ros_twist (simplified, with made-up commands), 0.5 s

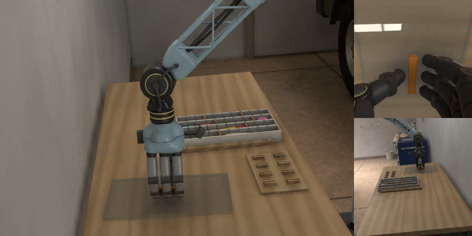R 841 90 36, 2 4 -100, 46 89 5, 25, tips 0 -25 175, 30 23 178, 0 23 178, -30 23 178. Camera 1320 1208 723, -39 -84 -38, -89 45 -7

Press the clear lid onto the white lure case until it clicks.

twist: {linear: {x: 0.000, y: 0.000, z: 0.001}, angular: {x: 0.00, y: 0.00, z: 0.00}}
gripper: {position: 0.010}
thumb: {thumb_x: 0.000, thumb_y: 0.013, thumb_z: 0.000}
index: {index_x: 0.000, index_y: -0.016, index_z: 0.000}
middle: {middle_x: 0.000, middle_y: -0.017, middle_z: 0.000}
ring: {ring_x: 0.000, ring_y: -0.018, ring_z: 0.000}
